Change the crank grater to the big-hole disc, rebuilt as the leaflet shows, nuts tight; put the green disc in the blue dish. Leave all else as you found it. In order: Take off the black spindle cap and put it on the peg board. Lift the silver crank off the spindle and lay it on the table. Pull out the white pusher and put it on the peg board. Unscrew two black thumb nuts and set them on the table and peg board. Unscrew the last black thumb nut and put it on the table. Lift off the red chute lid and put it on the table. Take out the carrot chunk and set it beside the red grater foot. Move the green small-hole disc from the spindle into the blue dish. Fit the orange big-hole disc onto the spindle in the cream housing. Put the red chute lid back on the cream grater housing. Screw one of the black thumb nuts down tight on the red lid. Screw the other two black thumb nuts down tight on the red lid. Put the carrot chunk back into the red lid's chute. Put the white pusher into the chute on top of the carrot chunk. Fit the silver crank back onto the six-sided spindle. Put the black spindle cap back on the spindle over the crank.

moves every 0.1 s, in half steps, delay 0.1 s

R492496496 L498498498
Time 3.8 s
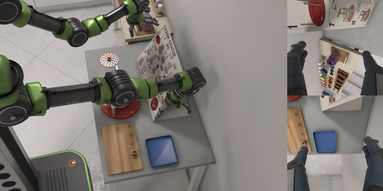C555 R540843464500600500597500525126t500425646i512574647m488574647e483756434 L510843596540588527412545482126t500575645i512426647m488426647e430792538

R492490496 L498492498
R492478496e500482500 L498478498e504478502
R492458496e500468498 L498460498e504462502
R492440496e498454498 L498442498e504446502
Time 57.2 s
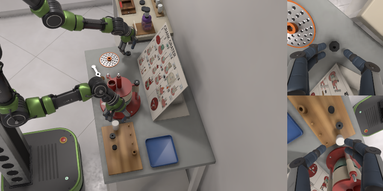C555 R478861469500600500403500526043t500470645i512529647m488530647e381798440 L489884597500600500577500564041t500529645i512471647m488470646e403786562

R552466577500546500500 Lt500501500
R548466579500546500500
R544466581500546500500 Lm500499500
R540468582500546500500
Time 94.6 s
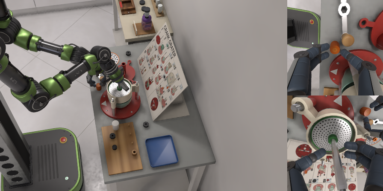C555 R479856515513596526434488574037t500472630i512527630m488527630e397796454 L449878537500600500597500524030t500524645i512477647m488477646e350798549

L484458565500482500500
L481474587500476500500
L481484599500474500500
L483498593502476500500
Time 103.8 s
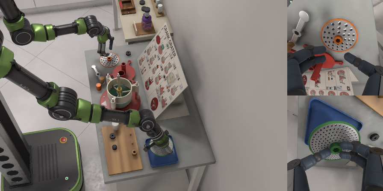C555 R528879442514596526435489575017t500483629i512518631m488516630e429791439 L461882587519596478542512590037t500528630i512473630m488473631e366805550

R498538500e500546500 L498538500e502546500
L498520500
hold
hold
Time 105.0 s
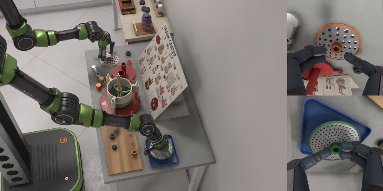C555 R529886442514596525435490576017t500483629i512518631m488516630e430796440 L461889587519596478542512590037t500528630i512473630m488473631e367811550

R500532500 L498526500t500494500i500505501m500505500
R498526500 Lm500505500
R498516500 Lt500495501i500505500m500505500
Rt500503499i500496499m500496497 Lt500496501i500506500m500505500
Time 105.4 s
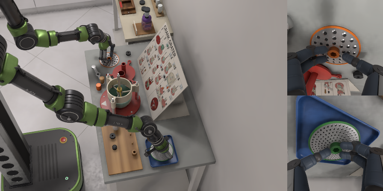C555 R530891442514596524436490576017t500483629i512518631m488516630e435792440 L462893588520596478542512590028t500522629i512477631m488477631e368810551

Rt500501500i500498500m500498499 Lt500496501i500506500m500505500
R498496500t500499500i500501500m500501500 Lt500496501i500501500m500505500
R498482500t500498500i500502500m500502500 Lt500496501m500501500
R498464500t500497500i500504500m500504500 Lt500501501i500502499
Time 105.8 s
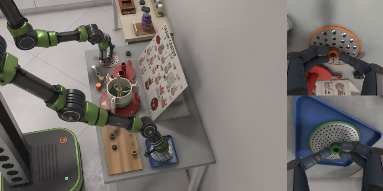C555 R529892442514596524436491576018t500482629i512519631m488516631e437791440 L462893587520596478542512590018t500516629i512481632m488482631e368810551

R492434504t500496500i500504500m500505500 Lt500500499i500504498m500503498
R481412509t500492500i500507499m500509500 Lt500498499i500506498m500505498
R471410516498494500500i500505499 Lt500496498i500507497m500506497
R465424520496488500500 Li500506498m500505498
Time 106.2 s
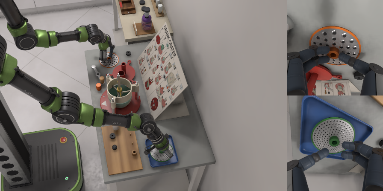C555 R529884442514596524436491576028t500478629i512523631m488521631e429797440 L462894587520596478542512590017t500516628i512481631m488482631e368810551

R454438528492478502500i500501500
R442442537490468501500
R423438548486460503500
R409432555484456503500
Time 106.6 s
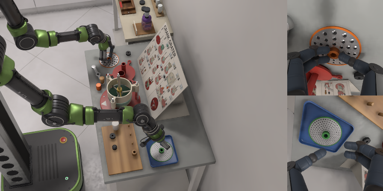C555 R522872446512597521428493570036t500473629i512526630m488526631e418803441 L462894587519596478542512590017t500515628i512481631m488482631e368810551

R399428561484454503500
R394426562484452503500
R394426562484452503500
R394426562484452503500
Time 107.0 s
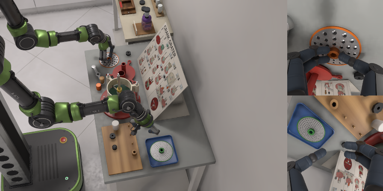C555 R507861456506599514413498550036t500473629i512526630m488526631e403808442 L462894587519596478542512590017t500515628i512481631m488482631e368810551

R394428562484454505500
R397430560484454505500
R411438553486458505500
R427450544488464503500
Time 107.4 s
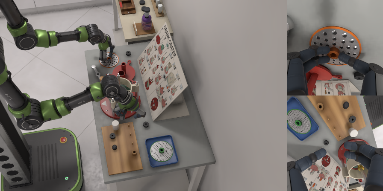C555 R490849466502600506403501525036t500473629i512526630m488526631e390810442 L462894587519596478542512590017t500515628i512481631m488482631e368810551

R448474531492474504500
R465496520
R479508511
hold
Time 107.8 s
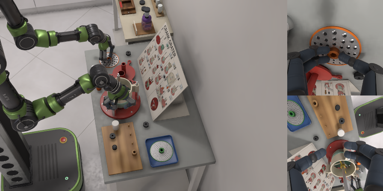C555 R480843471500600500400500508036t500473629i512526630m488526631e385811441 L462894587519596478542512590017t500515628i512481631m488482631e368810551

hold
hold
hold
R500490500e500492500 L496496500e500492500
R500476500e500476500 L496480500e500476500
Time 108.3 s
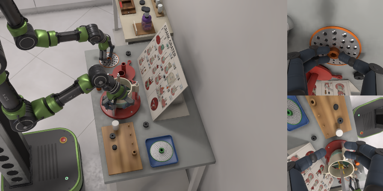C555 R478844472500600500400500508036t500473629i512526630m488526631e384811441 L462894587519596478542512590017t500515628i512481631m488482631e368810551

R498456500e500458500 L498460500t500498499i500504498e500460500
R498442500e502448500 L498442500m500503498e500448500
R496440500e500444500 L498438500e500444500
R498448498e500444500 L498446498i500503499e502444500
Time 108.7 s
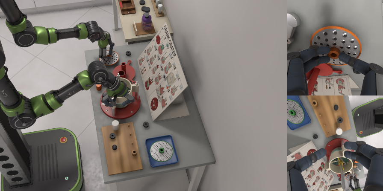C555 R479837472500600500400500508036t500473629i512526630m488526631e385806441 L461887587519596478542512590017t500516628i512481631m488482631e368805551

R498466498e500460500 L498464500e504460502
Lt500496499i500504499m500504499
L498494500i500505498m500504498
Lt500496498
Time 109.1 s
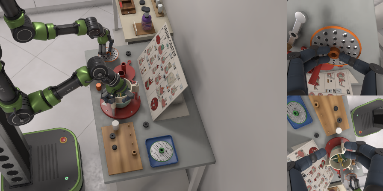C555 R479832472500600500400500508036t500473629i512526630m488526631e384798441 L461882587519596478542512590017t500516628i512481631m488482631e368798551

hold
hold
Rt500499501i500501501m500501501
Rt500491508i500508507m500508507
Rt500475516i500524515m500524515
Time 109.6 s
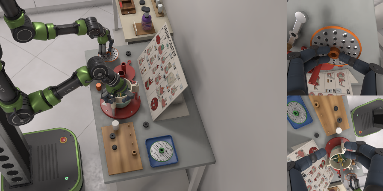C555 R479832472500600500400500508038t500472630i512527631m488527631e384798441 L461882587519596478542512590017t500516628i512482631m488482631e368798551

Rt500464516i500536515m500536515
Rt500465510i500538509m500538509
hold
Rt500486498i500513499m500513499
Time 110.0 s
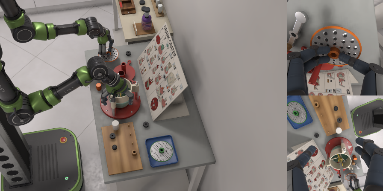C555 R479832472500600500400500508115t500434647i512567647m488566647e384798441 L461882587519596478542512590017t500516628i512482631m488482631e368798551

Rt500493498
Rt500496499
Rt500506500i500494500m500494500 L498492498
Rt500512500i500488500m500488500 L498476498
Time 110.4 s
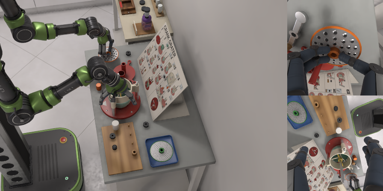C555 R479832472500600500400500508126t500425645i512574646m488573647e384798441 L461882587519596478542512590017t500516628i512482631m488482631e368798551

Rt500512500i500488500m500488500 L500452496
Rt500510500i500489500m500489500 L500422492
Rt500511500i500489500m500489500 L503396484
Rt500511500i500488500m500489500 L506380470
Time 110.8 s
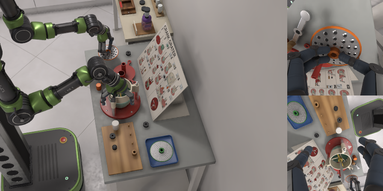C555 R479832472500600500400500508106t500438646i512561647m488560647e384798441 L461876587519596478542512590017t500516628i512482631m488482631e366798550

Rt500511500i500489500m500489500 L509378454500502500500
Rt500511500i500488500m500489500 L513388443500506500500
Rt500511500i500488500m500489500 L516404433500512500500
Rt500511500i500488500m500489500 L516422425498524500500
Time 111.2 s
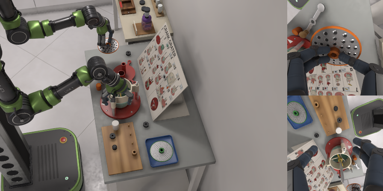C555 R479832472500600500400500508080t500451646i512547647m488548647e384798441 L463856581519596478543511590017t500516628i512482631m488482631e363798549

Rt500511500i500488500m500488500 L519434417498536500500
Rt500512500i500489500m500488500 L521442405498542500500
Rt500503499i500498499m500498499 L526446391498544500500
Rt500501500i500499500m500499500 L529450379498542500500
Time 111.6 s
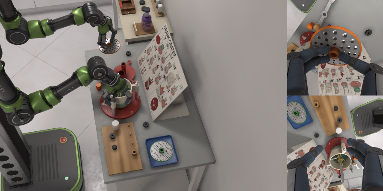C555 R479832472500600500400500508053t500464646i512534647m488534647e384798441 L466845568516596475557512581017t500516628i512482631m488482631e363798548

Rt500502500i500499500m500498500 L531454374498542500500
Rt500507499i500495500m500494500 L531456372500540500500
Rt500501500i500499500m500499500 L529458371500538500500
Rt500502500i500499500m500499500 L529456371498538500500
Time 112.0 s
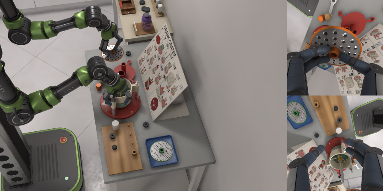C555 R479832472500600500400500508047t500468646i512531647m488531647e384798441 L471837548509596472575512565017t500516628i512482631m488482631e368798548

L529458373498538500500
Rt500501500i500499500m500499500 L526460383498536500500
L524468399498530500500
L518482419498526500500
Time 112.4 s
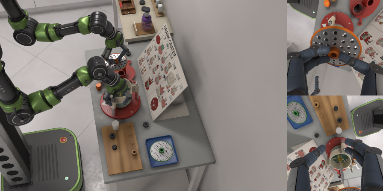C555 R479832472500600500400500508044t500469646i512530647m488530647e384798441 L476830527503596471587512548017t500516628i512482631m488482631e376797545

L513498439498520500500
L508518460t500497499i500504498
L501528478t500498499i500503498
L499524490
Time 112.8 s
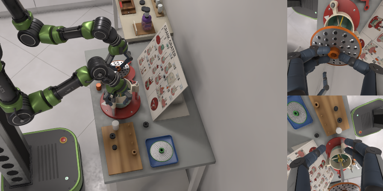C555 R479832472500600500400500508043t500469646i512530647m488530647e384798441 L479829515499596471592512536017t500516628i512482631m488482631e381796543

Lm500503498
Li500503499
hold
hold
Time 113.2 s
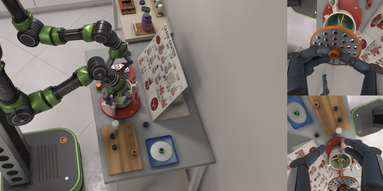C555 R479832472500600500400500508043t500469646i512530647m488530647e384798441 L479833514499595470592512536017t500516628i512482631m488483631e381796542

hold
L498498502502500500500
L498500502
L498504502502498500500
L498510500
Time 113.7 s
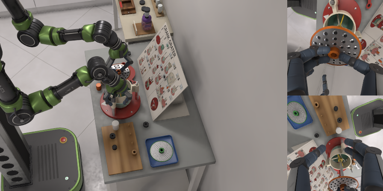C555 R479832472500600500400500508043t500469646i512530647m488530647e384798441 L479833514499596471592512536017t500516628i512482631m488483631e381796542

L498512500
L498512500
L496512500
L496514500
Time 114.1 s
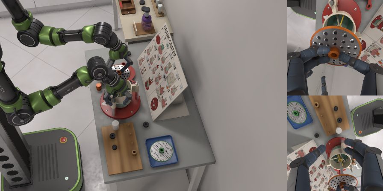C555 R479832472500600500400500508043t500469646i512530647m488530647e384798441 L479834514499596471592512537017t500516628i512482631m488483631e381796542

L496514500
L498514500
L498512500
L498512500
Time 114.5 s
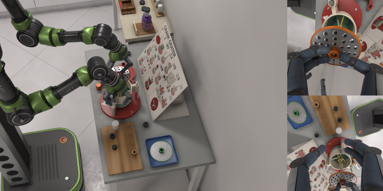C555 R479832472500600500400500508043t500469646i512530647m488530647e384798441 L479837514499596471592512537017t500516628i512482631m488483631e380796543

hold
hold
hold
R510512503500502500500 L498516500
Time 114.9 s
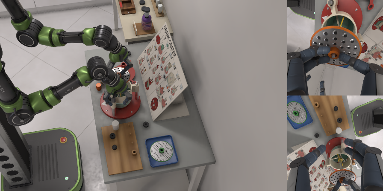C555 R479832472500600500400500508043t500469646i512530647m488530647e384798441 L479839514499596471592512537017t500516628i512482631m488483631e380796543

R524528505500506498500 L498534500
R545552511500510498500 L498558500
R563572514500514500500 L498574500
R577586514500516500500 L498584500
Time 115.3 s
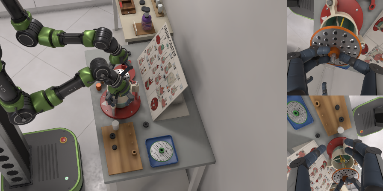C555 R482836473500600500401500511043t500469646i512530647m488530647e387798442 L479843514499596471592512537017t500516628i512482631m488483631e379796543

R585594517500518500500 L498586500
R587598517500520498500 L498574500t500496499m500504498
R587600517500520498500 L498558500t500496498i500504498
R581604514500520498500 L498542500
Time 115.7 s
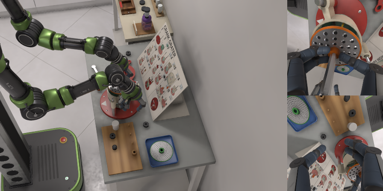C555 R496851475499600500402499520043t500470646i512530647m488530647e399796447 L479857514499596471592512537017t500516628i512482631m488483631e379796543

R571610512500518498500 L498530500t500497499i500503499m500503498
R554614509500514498500 L498518500
R538612508 Lt500498499i500502499m500502499
R520592505 Lt500499500i500501500m500501500
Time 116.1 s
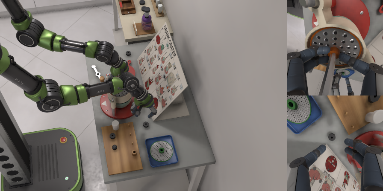C555 R509869478499600500405499530043t500470646i512530647m488530647e414791452 L479864514499596471592512537017t500516628i512481631m488482631e380796543

R508568502 L498494500t500501500i500499500m500499500
R500538500 L498486500t500502500i500498500m500498500
L496472500t500504500i500496500m500496500
R498504500 L496456500t500505500i500495500m500495500
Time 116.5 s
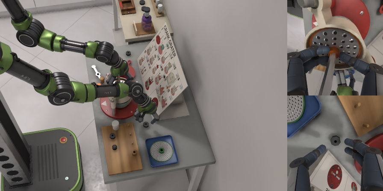C555 R511883478499600500405499532043t500470646i512530647m488530647e424786456 L479863514499596471592512537019t500517629i512480631m488482631e379796543

L496446500t500509501i500494500m500493500
L500448500
L500458500i500497499
L500474500
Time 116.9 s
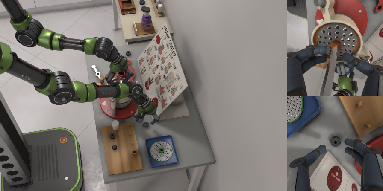C555 R511883478500600500405500532043t500470646i512530647m488530647e424785456 L479856514499596471592512537033t500525629i512475631m488475631e379796543

L498486500t500501500
Lt500501500
hold
hold
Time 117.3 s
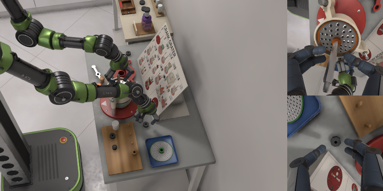C555 R511883478500600500405500532043t500470646i512530647m488530647e424785456 L479853514499596471592512537037t500527630i512473630m488474631e379796543

Lt500502502i500498502m500498502
Lt500513511i500488511m500488510
Lt500530517i500471517m500471516
Lt500540514i500464514m500464514
Lt500534506i500469507m500468507
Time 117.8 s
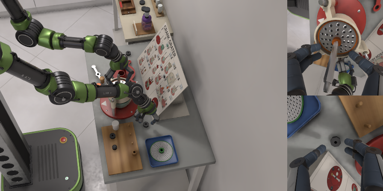C555 R511883478500600500405500532043t500470646i512530647m488530647e424785456 L479853514499596471592512537075t500547643i512454645m488455644e379796543

Li500483501m500482501
Lt500509499i500489499m500489499
hold
hold
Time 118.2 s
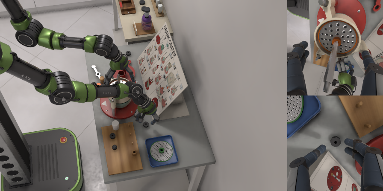C555 R511883478500600500405500532043t500470646i512530647m488530647e424785456 L479853514499596471592512537126t500574646i512428647m488428647e379796543

L500488508t500491500i500509500m500509500
L499480516502498500500t500488500i500512500m500512500
L500480528504488500500m500511499
L500490538508476502500t500491499i500509499m500510499
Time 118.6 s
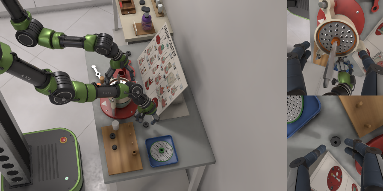C555 R511883478500600500405500532043t500470646i512530647m488530647e424785456 L479850516499596472592512539110t500564646i512437647m488438647e379796543

L501500554512464505500t500490499i500510499m500511499
L502506568514458507500t500489500i500511500m500512500
L504506578514456507500t500489500i500512500m500513500
L505508582514454507500t500488500i500512500m500513500
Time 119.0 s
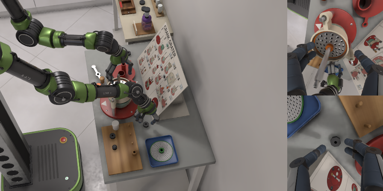C555 R511883478500600500405500532043t500470646i512530647m488530647e424785456 L480851525502597477583511555089t500554646i512447647m488449646e379796543

L505508582516454507500t500489500i500512500m500512500
L503508582516452507500t500489500i500512500m500512500
L503508582516454507500t500488500i500512500m500512500
L503508582516454505500t500488500i500512500m500510500
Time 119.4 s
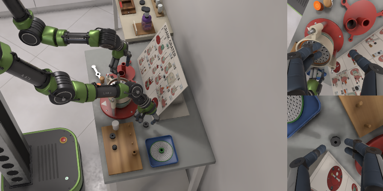C555 R511883478500600500405500532043t500470646i512530647m488530647e424785456 L481853538503599486564509576062t500541646i512461647m488463646e382796544

L506508580516454505500t500494500i500505500m500505500
L504508574516454507500t500495500i500505500m500503500
L503508562516454507500t500497499m500502500
L503512548514456507500t500493498i500505499m500505499
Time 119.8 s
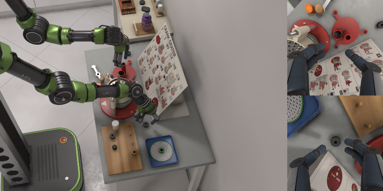C555 R511883478500600500405500532043t500470646i512530647m488530647e424785456 L482854553501600495539504592044t500531646i512470647m488471646e388794545

L502528544510468505500t500498500i500502500m500501500
L502544542i500501500
L500552534i500499501
L499550520i500499500
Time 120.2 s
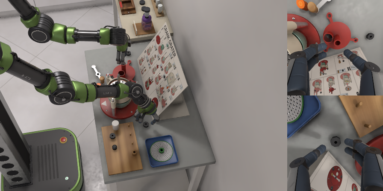C555 R511883478500600500405500532043t500470646i512530647m488530647e424785456 L483860560499600500526500597040t500529646i512472647m488472646e392792546

L498534508
L498518502
hold
hold
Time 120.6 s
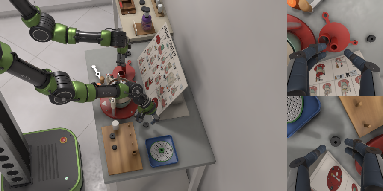C555 R511883478500600500405500532043t500470646i512530647m488530647e424785456 L483865561500600500526500597041t500530646i512472647m488472646e393792546

hold
R498510498 L498508498
R498524498 L498518498
R500534498 L498530498
R500534500t500504500i500496500m500496500 L498536500t500495500i500504500m500504500
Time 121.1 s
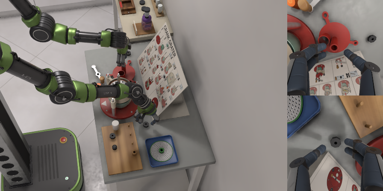C555 R511885478500600500405500532043t500470646i512530647m488530647e426784457 L483866561500600500526500597041t500530646i512471647m488472646e393792546

R498524500t500512500i500488500m500488500 L498536500t500488500i500512500m500512500
R496514500t500502500i500499500m500499500 L498530500t500488500i500512500
Rt500506498i500495499m500495499 L496518500t500495500i500505500m500504500
Rt500505500i500495500m500495500 Lt500495498i500504499m500503499
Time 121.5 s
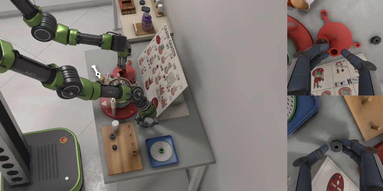C555 R512890478500600500405500532029t500477646i512523647m488523647e432780459 L483872561499600500526500597024t500520646i512480647m488480647e395791546

Rt500506499i500495499m500495499 Lt500490497i500507498m500507498
Rt500501501i500498500m500498500 Lt500485494i500511496m500511496
Rt500501500i500498500m500499500
Rt500506498i500494499m500496499 Li500510497m500510497
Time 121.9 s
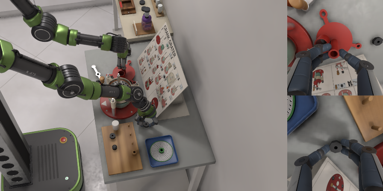C555 R512891478500600500405500532024t500480645i512521646m488520646e433779460 L483873561500600500526500597015t500515645i512483646m488483646e395791546

Rt500512495i500490497m500491497 Lt500489496
Rt500513495i500489496m500491497 Li500510497
R494494498i500488496m500491497
hold
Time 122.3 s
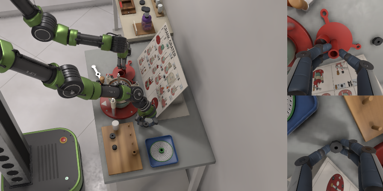C555 R512891478500600500405500532020t500482644i512520646m488518646e433779460 L483873561500600500526500597014t500515644i512484646m488484646e395791546

hold
Rm500492498
hold
hold
